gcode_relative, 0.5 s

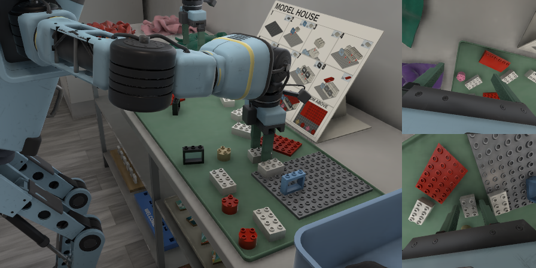R 468 -482 28, 0 0 -100, -16 -99 0, 46. L 560 83 112, 0 0 -100, 0 -100 0, 110. Base. Camera 21 -1085 490, 38 78 -50, 90 -44 0

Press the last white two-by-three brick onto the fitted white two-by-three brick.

T1 G91 G1 X0.1 Y-0.5 Z-5.0 A0.0 B0.0 C0.0 S6.4
